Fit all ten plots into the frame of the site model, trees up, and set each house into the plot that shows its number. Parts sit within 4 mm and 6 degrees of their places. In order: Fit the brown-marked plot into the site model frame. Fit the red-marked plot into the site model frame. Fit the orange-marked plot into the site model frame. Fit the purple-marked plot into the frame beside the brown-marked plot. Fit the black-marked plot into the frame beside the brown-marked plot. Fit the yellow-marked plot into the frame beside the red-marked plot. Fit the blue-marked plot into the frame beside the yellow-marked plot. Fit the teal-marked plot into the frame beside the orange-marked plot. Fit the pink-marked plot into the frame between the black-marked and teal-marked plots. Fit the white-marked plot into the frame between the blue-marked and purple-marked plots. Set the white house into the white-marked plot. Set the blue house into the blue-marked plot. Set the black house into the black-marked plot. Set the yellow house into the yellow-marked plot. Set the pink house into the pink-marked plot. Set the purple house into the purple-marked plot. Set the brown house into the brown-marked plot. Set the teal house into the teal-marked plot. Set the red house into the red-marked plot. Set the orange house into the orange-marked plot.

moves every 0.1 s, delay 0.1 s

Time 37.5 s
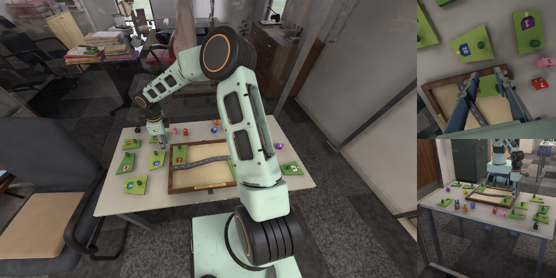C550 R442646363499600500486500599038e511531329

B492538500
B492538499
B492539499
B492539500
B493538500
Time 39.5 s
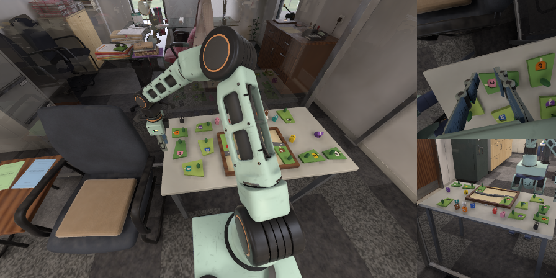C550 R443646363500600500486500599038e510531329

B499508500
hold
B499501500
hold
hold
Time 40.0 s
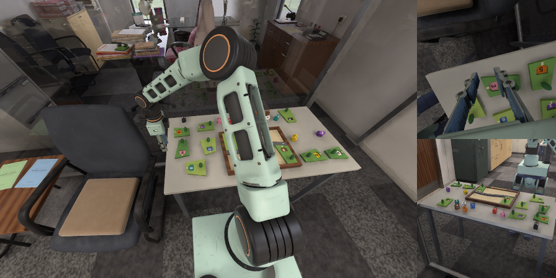C550 R442646363499600500486500599038e509531329

hold
R502500505500504500500
R504500512500510500500
R508500522500519500500
R511500532500527500500
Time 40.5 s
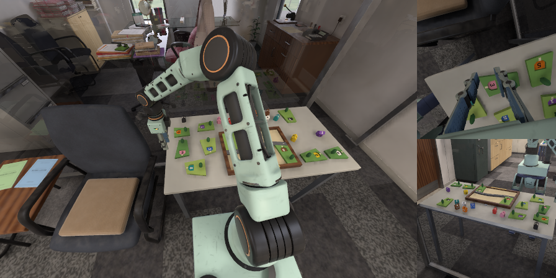C550 R444646367499600500497500600038e509531329

R514500542500534500500
R517500548501541500500
R518500550501543500500
R518500550501542500500
R518501549501542500500
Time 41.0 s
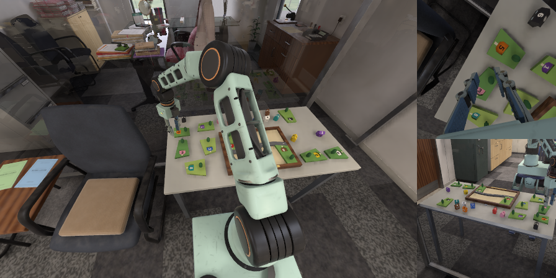C550 R452646392499600500564500577038e508537334

R517500546501540500500
R514500539501534499500
R511500531501526499500
R507500521501518500500
R505500513501511500500
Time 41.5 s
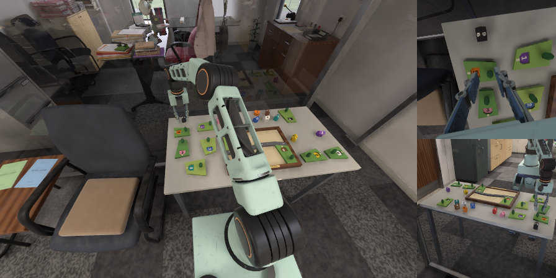C550 R460646413500600501597500524038e504550340

hold
R500500501500501500500
hold
hold
R501503496
R502507490
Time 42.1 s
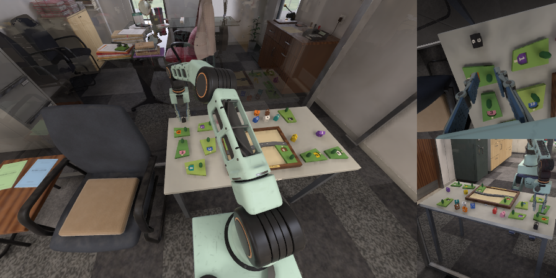C550 R461646415500600501599500517038e504553341

R503515484e509489497
R503522483501500501500
R502525489
R500522495
R500517499
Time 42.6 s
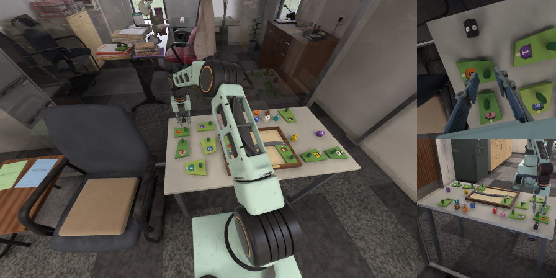C550 R462655409499600502599500517038e507549341

R500509500
R500504500
hold
hold
hold
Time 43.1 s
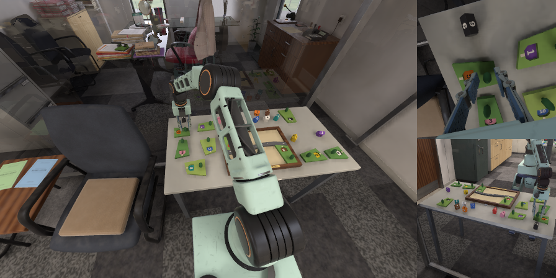C550 R462660408499600502599501517038e506552341

R500499500500500500472
hold
hold
hold
hold
hold
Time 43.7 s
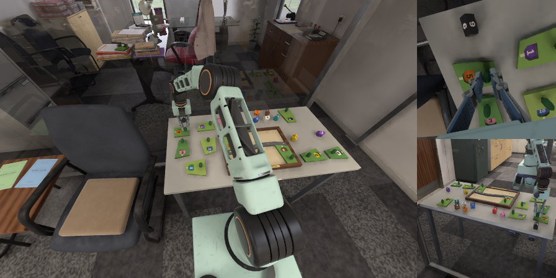C550 R462660408499600502599501517018e506551341

hold
hold
R500497500
R500492500
R500481500
R500469500
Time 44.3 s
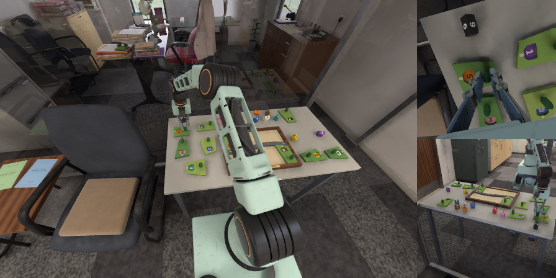C550 R462659408499600502599500517017e506551341

R504461497499503500500
R511460491499507500500
R522467481500513500500
R534479471500521500500
R543490465499526500500
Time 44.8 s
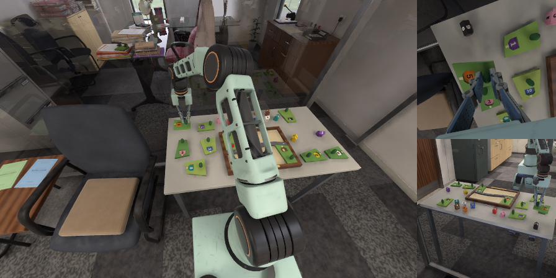C550 R467640404499600502600501506017e511536334

R546497462499527500500
R546499461499528500500
R546500461499528500500
R547500460499528500500
R547500460501528500500
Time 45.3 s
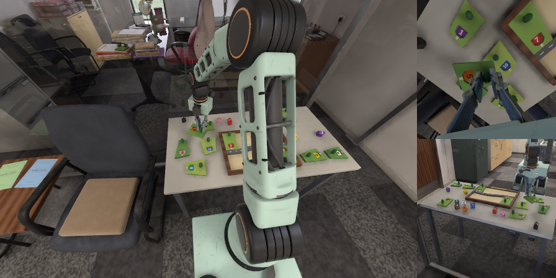C550 R492638384499600503590502456017e521517316

R546499461502528500500
R545499461502528501500
R545500461502528501500
R545500460502528501500
R543502462502527501500
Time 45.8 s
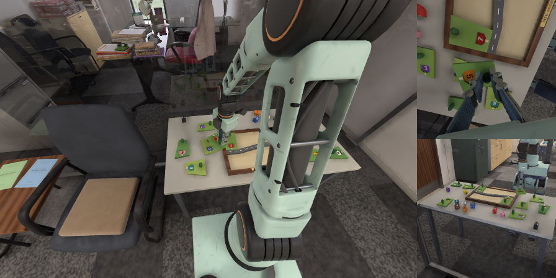C550 R518638362499600508554507416017e528505296

R541506465502525502500
R532513472502520502500
R520522483501512501500
R510523492500506500500
R504518497500502499500
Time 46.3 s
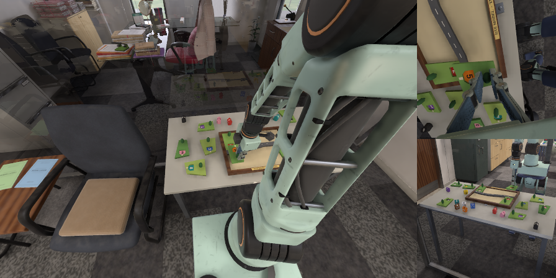C550 R537644346499599513515513402017e532502287

R501509499501500499500
R499503500
hold
R500500500
hold
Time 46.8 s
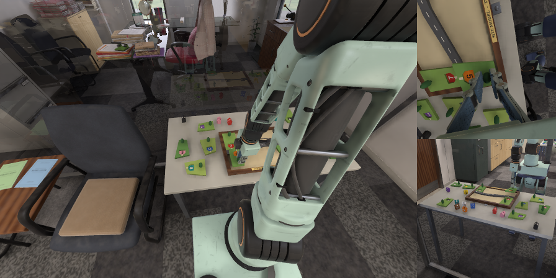C550 R538649345500599513514513402017e533503292

R500504500
R498511500500501500500
R498514500
R499512500
R500508499
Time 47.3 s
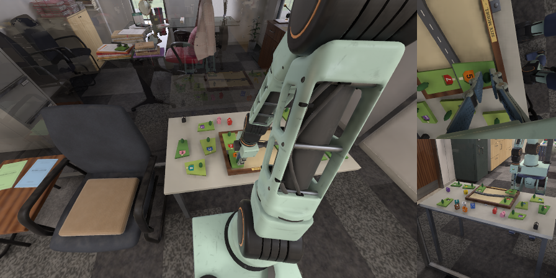C550 R538653345500599513513513402017e533505296

R500505499
R499503498
R499501497
R500500498499500500500
R500500500496500499500
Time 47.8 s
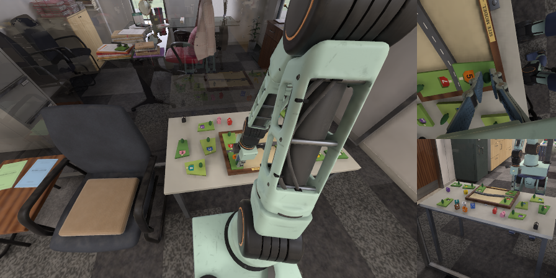C550 R537656344500599513513513402017e533506299

R500501501494500499500
R499502501494500499500e499504508
R499502501495500499500
R499503501496500500500
R499505500497500500500
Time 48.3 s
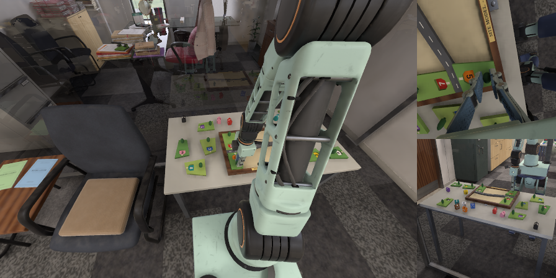C550 R537656345502600504513504401017e532508302

R499504500
R498502500
R499501500
R500501500
hold
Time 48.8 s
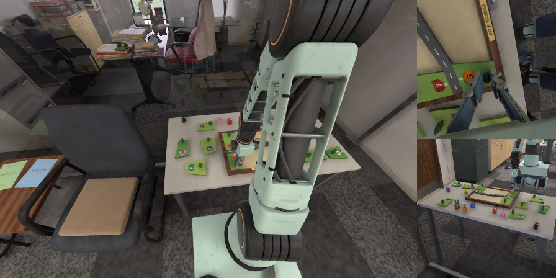C550 R537657345502600501513501401017e531509305

hold
R500501500500500500520
hold
hold
hold
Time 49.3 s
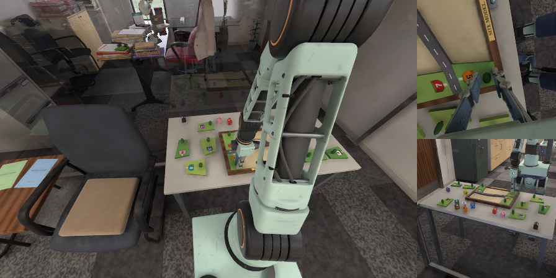C550 R537658345502600501513501401034e531509305

hold
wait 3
R500495500
R500488500
R500479500
R499473502500499500500
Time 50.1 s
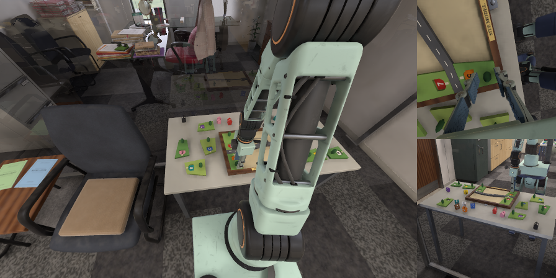C550 R537655345502600501513501401038e531508303

R496474510500495500500
R492481521500489500500
R486490535500481501500
R481496546500475501500
R478500552500472500500
